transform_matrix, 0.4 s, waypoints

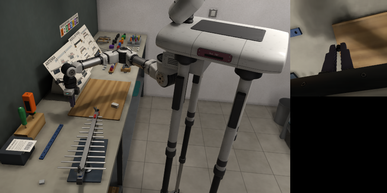R 734 226 85, 1 1 -100, 38 -92 0, 10. Base. Camera -182 1115 917, 38 -76 -53, -88 -47 4
matrix: 0.923 0.384 0.008 0.734 0.384 -0.923 0.009 0.226 0.011 -0.005 -1.000 0.085; gripper: 0.010
base: 0.000 0.000 0.000

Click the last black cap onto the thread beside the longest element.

matrix: 0.904 0.427 0.006 0.675 0.427 -0.904 0.008 0.229 0.009 -0.004 -1.000 0.160; gripper: 0.000
